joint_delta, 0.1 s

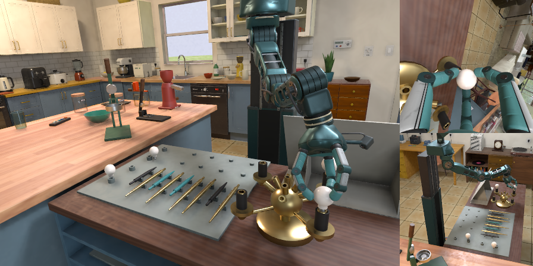R joints -27 57 52 17 -100 39, 673 315 175, 62 17 -76, 77 -30 56, 36, tips 0 -25 152, 22 13 152, -24 14 152. Torso joints 743. Base. Camera 1201 335 481, -82 -48 -31, -49 87 -6

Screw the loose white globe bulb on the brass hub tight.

R457517461443587748485t500511496i488493495m512493495
